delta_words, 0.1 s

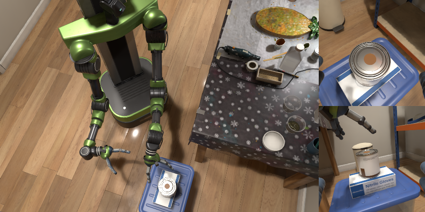R -345 1639 401, 84 1 -54, -54 5 -84, 126, tips 0 -75 146, 12 74 147, -12 74 147. L -100 1575 311, 36 71 -61, -86 1 -51, 126, tips 0 75 145, 12 -74 146, -12 -74 147. Camera 2097, -6 90 43, 100 7 0

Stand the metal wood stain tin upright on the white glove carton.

done
